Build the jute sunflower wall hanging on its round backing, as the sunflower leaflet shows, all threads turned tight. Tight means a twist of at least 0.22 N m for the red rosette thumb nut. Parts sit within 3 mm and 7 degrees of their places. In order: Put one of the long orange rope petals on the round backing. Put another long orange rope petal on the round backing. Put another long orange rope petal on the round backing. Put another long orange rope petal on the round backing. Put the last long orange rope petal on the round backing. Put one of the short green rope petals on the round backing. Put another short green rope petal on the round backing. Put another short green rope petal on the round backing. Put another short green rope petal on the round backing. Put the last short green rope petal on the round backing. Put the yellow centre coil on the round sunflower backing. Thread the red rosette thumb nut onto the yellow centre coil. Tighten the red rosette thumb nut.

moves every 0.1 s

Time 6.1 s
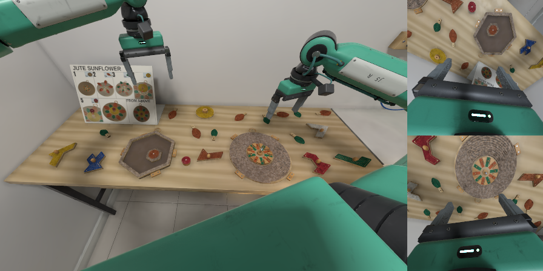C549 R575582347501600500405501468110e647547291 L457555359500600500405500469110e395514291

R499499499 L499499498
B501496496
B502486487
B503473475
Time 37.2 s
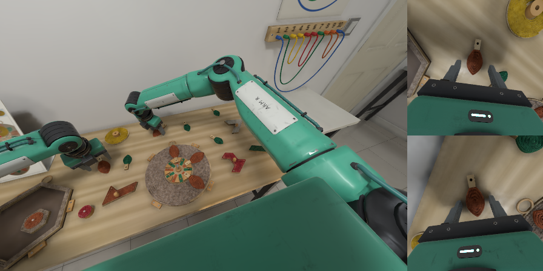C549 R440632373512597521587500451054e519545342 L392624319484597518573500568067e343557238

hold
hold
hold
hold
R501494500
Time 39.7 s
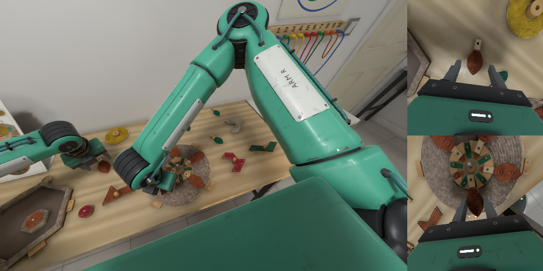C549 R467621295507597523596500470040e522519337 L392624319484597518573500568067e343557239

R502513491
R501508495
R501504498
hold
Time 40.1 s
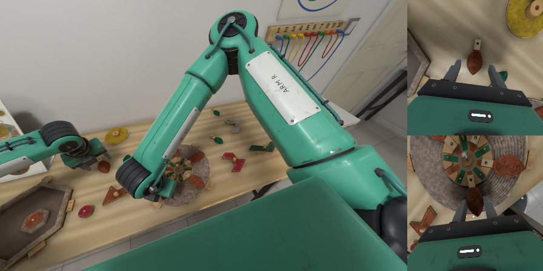C549 R467625293507597523596500471040e518522337 L392624319484597518573500568067e343557239

hold
hold
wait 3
R499502500 L500503500
R498504501 L500508501500499500500
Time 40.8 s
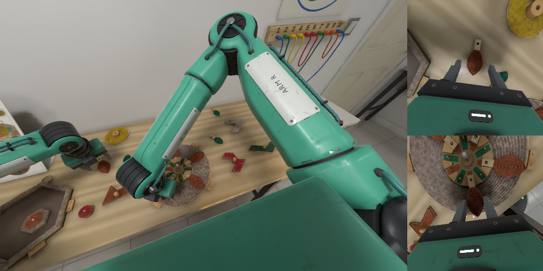C549 R467625293507597523596500471040e518523337 L392625320484597518573500568067e343557239

R499506500 L500512501500498500500
R500506500 L500513500
R501507499 L500512500
R501506499 L501509499
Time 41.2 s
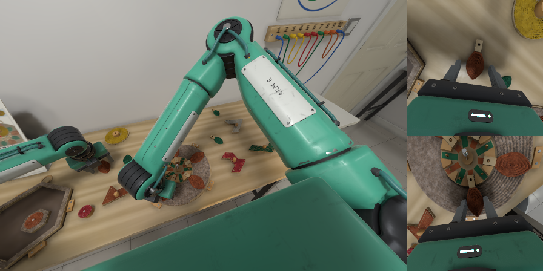C549 R466628293507597523596500471040e517525337 L391630320484597517572500569067e343560239

R501505500 L502505499
R501503500 L501502499
hold
L501500500
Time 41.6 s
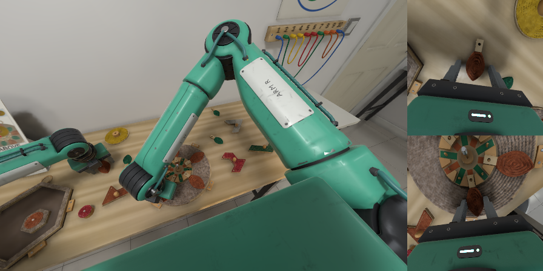C549 R466630293507597523596500471040e516526337 L391632320484597518572500569067e343560239

hold
hold
R501499499500501500527 L501498499500500501471
hold
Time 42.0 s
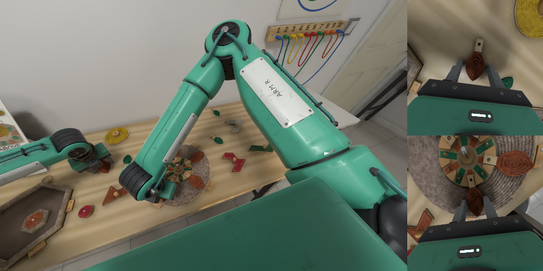C549 R466630293508597523595500470050e516526337 L391632320483597517572500569050e343560240

L501499499500500500500
hold
R501499500 L501498500
R501493500 L501492500
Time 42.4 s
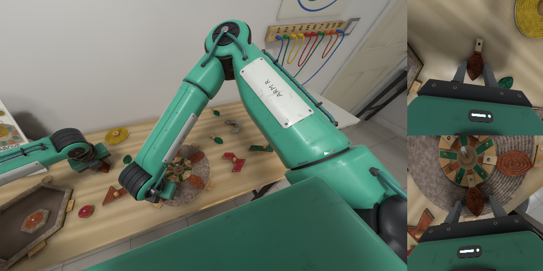C549 R466629293508597523595500470067e516526337 L391631320483597517572500569040e343560240

R501486500500499501500 L501483500500499500500e500492501
R502478505500496501500 L504474499500495500500e501488504
R503473512500491501500 L507469498500489500500e502487508
R504474522500485500500 L512470499500480500500
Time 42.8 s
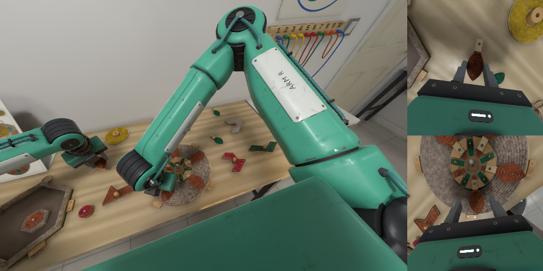C549 R467620297505597523598500478067e522520338 L393621320482597516564500577040e343556241

R506478531501480500500e537485508 L516475499500471500500
R506485542501477500500e542490510 L521483499500463501500
R507492550500476501500e548498512 L524490498499457501500
R508497558500476501500e552505512 L527495498499451500500
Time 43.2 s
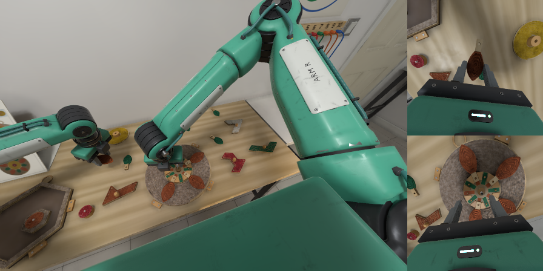C549 R469615315497597524599500511067e540517341 L401615319476597503513500599040e347554252

R509498563501478501500e551508510 L528497498500447500500
R510499566501482500500e546511508 L528499497500446500500
R509499566501486500500e539512506 L528500496500446500500
R509500567501490500500e531512504 L528500497500446500500
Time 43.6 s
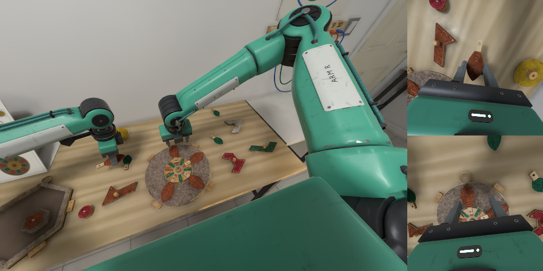C549 R473615343491597523594500535067e559520344 L413615318481597486440500580040e353556263

R509500566500493500500e524512503 L528499497500446500500
R508500561500495500500 L528499497500446500500
R507502554 L528499497500446500500
R506506544501499501500 L528499496500447500500
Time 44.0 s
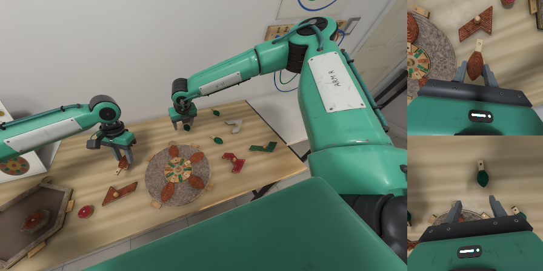C549 R476616368490597521591500541067e567526345 L424615317496597476401500514040e357559268

R505510535 L528499497500447500500e501505501
R504513525 L528500496500446500500e499504498
R502514517501500500500 L527499497500446500500e498503497
R501513509 L527499496500446499500e497505495
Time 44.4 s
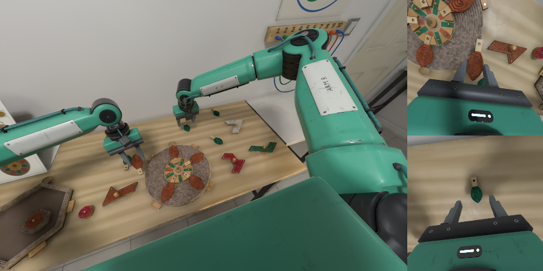C549 R478622378490597522591500541067e568531347 L436615315514597481420499440040e357561267

R501509505 L527499497500448499500e496503495
R501504501 L525500497500452500500
R501502499 L522503497500458500500
L518505498500466500500
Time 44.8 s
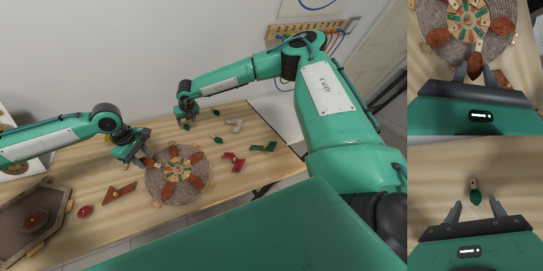C549 R478623379490597522591500541067e567532347 L446615314523597494473500404040e356561266

L513511497500473500500
L509514498500481500500
L507515498500487499500
L505513499501493499500
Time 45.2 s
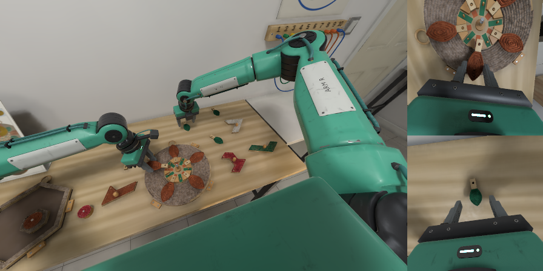C549 R478623379490597522591500541067e567532347 L449620314524597499497500400040e356564267

L502510499501497500500
L501506499500499500500
hold
hold
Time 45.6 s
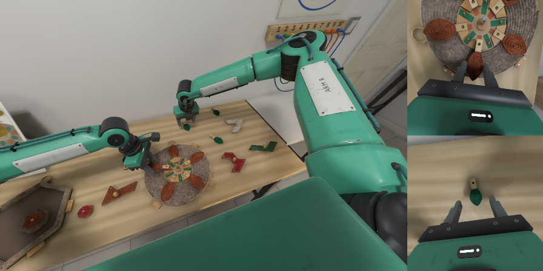C549 R478623379490597522591500541067e567532347 L449624314524597500500500400040e357566267

hold
hold
hold
R500500499
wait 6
R500503501500500500481 L501502499
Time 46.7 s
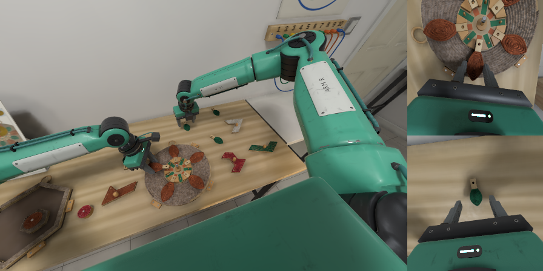C549 R478623379490597522591500541067e567533347 L449624314524597500500500400040e356566267

R500508502500499500500 L501504499500499500500
R500513502 L501506499
R500514501 L500507500
R501513500 L500508499e502502501
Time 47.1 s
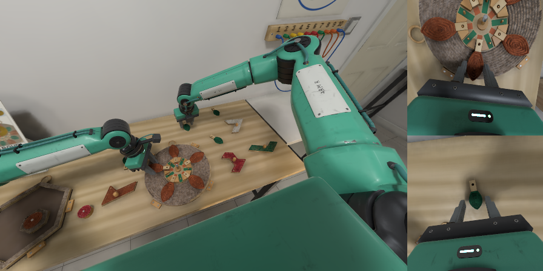C549 R477628380490597522591500542048e566536348 L450626314525597500501500400040e357567267

R500509499 L500507499
R500505499 L501505499
R500503499 L501503499
L500501499
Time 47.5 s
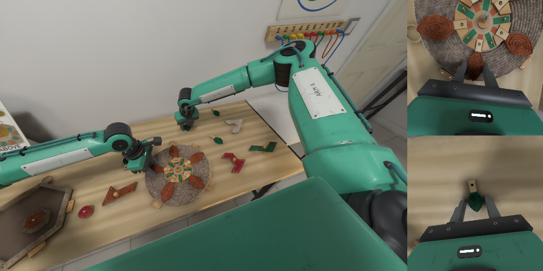C549 R477632380490597522591500542048e565538348 L450629314525597500501500400040e357569267

hold
R501499499
hold
L500499499
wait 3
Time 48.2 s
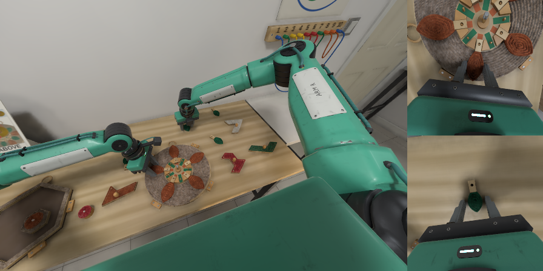C549 R477632380490597522591500542048e565538348 L449629314525597500501500400040e357569266

R500499499500500500481 L501499499500500500527
hold
hold
hold
L500499500
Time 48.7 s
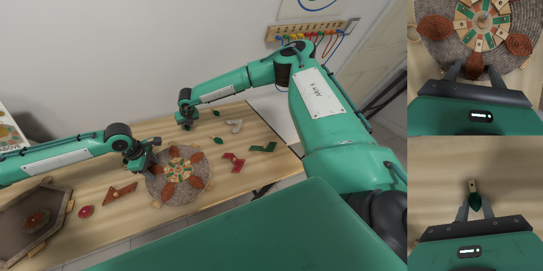C549 R477632380490597522591500542031e565538348 L450629314525597500501500400067e357569266

R501493499500500500497 L500495500
R501485499 L500488500
R502475494500497500500 L498480500501503501500
R503469488500494500500 L494475501500507501500
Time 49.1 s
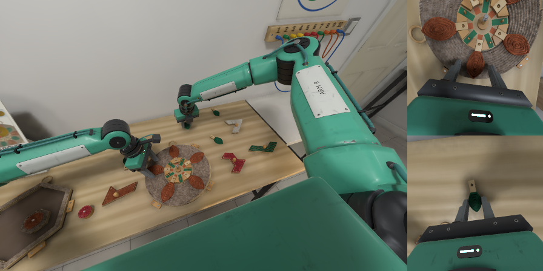C549 R478627379489597522590500543031e567535347 L449625314524597500500500400067e357566266

R506469478501489500500 L487474504500514500500
R508473468500484500500 L481477507500521500500
R511481459500479500500e522487493 L474484509500528500500
R513488452500476500500e523490493 L469490511500533500500
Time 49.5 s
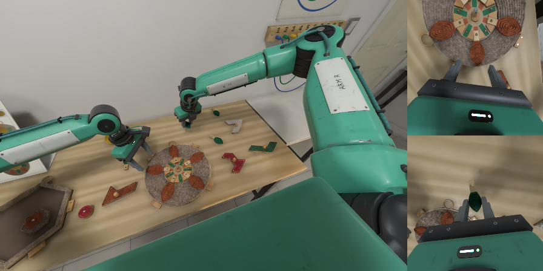C549 R480616367485597519579500562031e575528345 L441616317523597493471500404067e355562265

R515495447500473500500e523496494 L465496512500537500500
R515498444500471500500e522499495 L463499513500540501500
R516500442500471500500e519500495 L464500513500540501500
R516500442499471500500e516500495 L466502513500537500500
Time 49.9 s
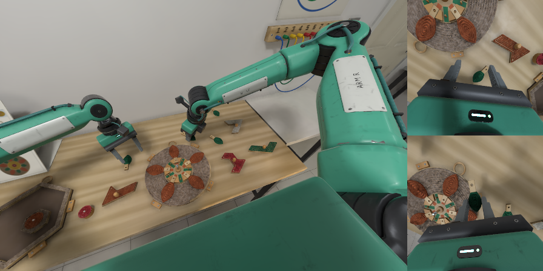C549 R486615344479597513548499588031e585526342 L426615323516597482425500434067e355561264

R515501446499472500500 L471506510500531500500
R513502451500475500500 L477510508500526501500
R511507458500479500500 L483513506500519501500
R509511466499483500500 L488514504500513501500
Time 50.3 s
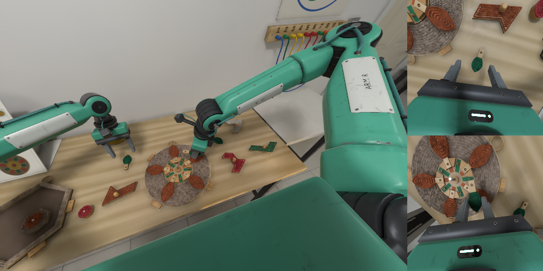C549 R491616324476597504514499599031e589527341 L416619327508597477406500467067e355562266

R507515475499487500500e496508503 L493513502501508500500
R505516482500491500500 L497510500501505500500
R503514489500495500500 L498506500
R501511494
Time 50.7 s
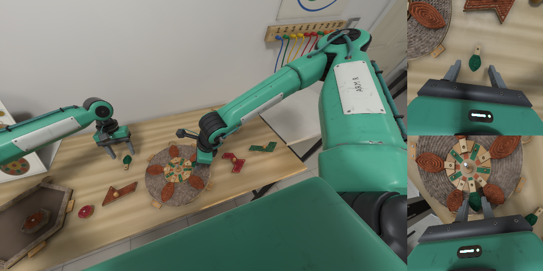C549 R493622316476597501500499600031e588531342 L414623328506597477403500475067e356564266

R501506497 L501501499
R501503498
R500501499
hold
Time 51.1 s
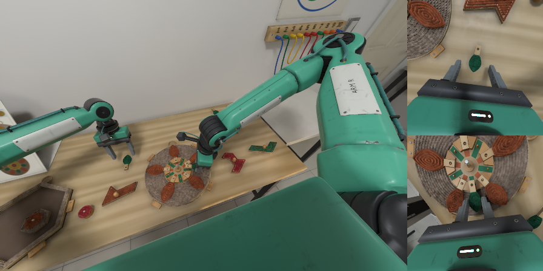C549 R494625315476597500499500600031e587532343 L414624328506597477403500475067e356564266

R500499499500499500500
hold
R501499499500500500500
hold
hold
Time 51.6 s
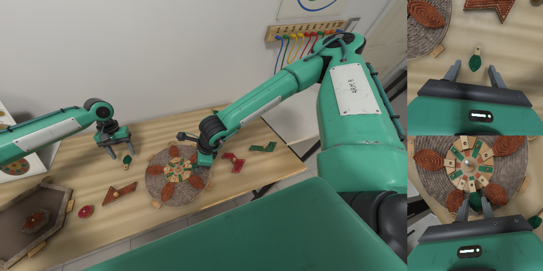C549 R494625315476597500499500600031e587532343 L414624328506597477403500474067e356564266

hold
hold
R501502499 L500503499500501500481
R501504499500501500500 L499507499500502500500e502500503
R501506499 L499512499
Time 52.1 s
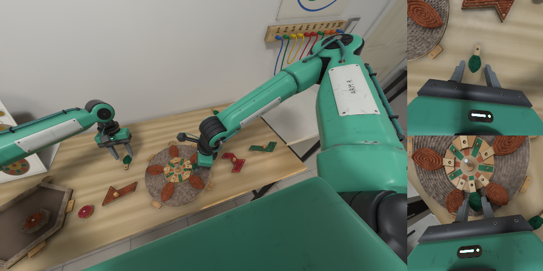C549 R494626315476597500500500600031e587533343 L414626328506597477403500476048e356564266

R501507499 L500513500500501500500
R501508499 L500512499
R500508499 L500509499
R500506499 L501505499
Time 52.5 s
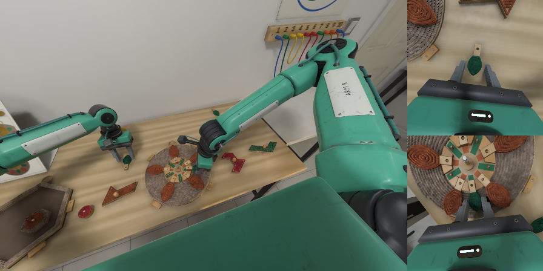C549 R494629315476597500499500600031e586536344 L413631328505597476403500477048e356566266

R500504499 L501502499
hold
L500500500
hold
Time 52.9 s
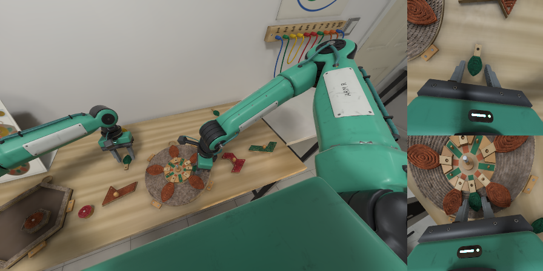C549 R494630315476597500499500600031e586536344 L413632328505597476403500477048e356567266

hold
R501501499
hold
R502501499
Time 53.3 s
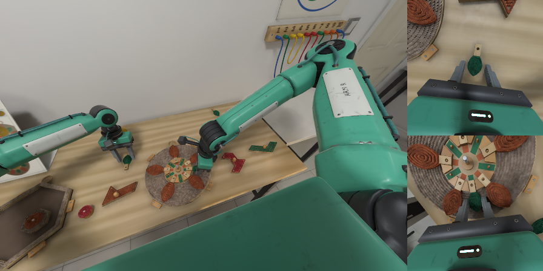C549 R494630315476597500499500600031e586536344 L413632328505597476403500477048e356567266

hold
hold
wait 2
R501500499500500500509 L501499499500500500481
hold
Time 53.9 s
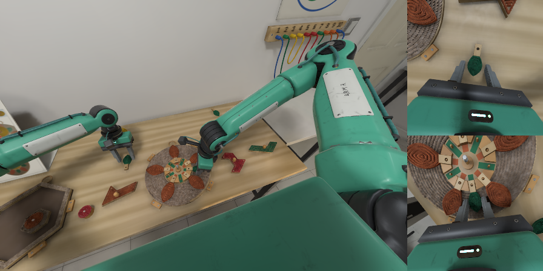C549 R494630315476597500500500600037e587536344 L414632328506597476403500477044e356567266

hold
hold
R500496499 L500495499
R500489499e500490498 L500488499
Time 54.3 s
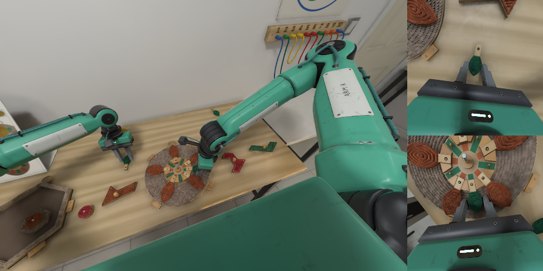C549 R494630315476597500500500600040e587536344 L414631328506597476403500477031e356566266

R502481502 L504479499500499500497
R505474506 L510472499500496500500
R511473515500502500500 L519470499500491500500
R517475526500504500500 L530472499500485500500
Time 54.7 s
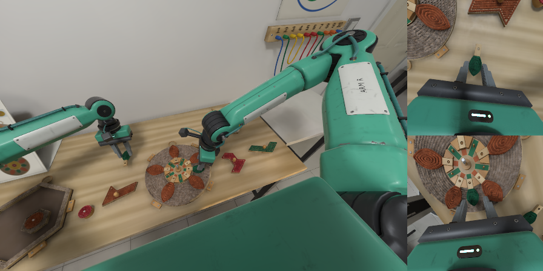C549 R497621318476597500501500600040e593530340 L418621328507597477404500470031e357563267

R523481537500508500500e537494482 L541479499500481500500
R528488545500514500500e538499481 L549487499500477500500e514496519
R529495549500520500500e534504483 L552494498500475500500e515498521
R529500548500525500500 L550499498500475500500
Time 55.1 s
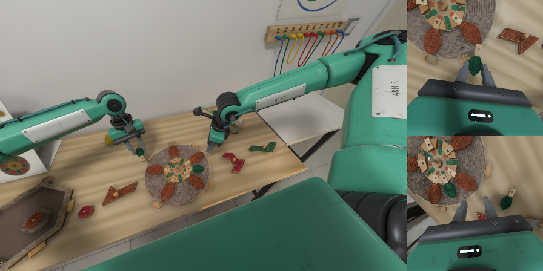C549 R506615334476597503515501599040e608530332 L434616327513597480416500446031e361561274

R526504543501527499500 L545504498500478500500
R521509535501526499500 L537509498500482500500
R516513526500522499500e508516499 L528513498500486499500
R511514518500517500500e504518501 L519515498500490499500
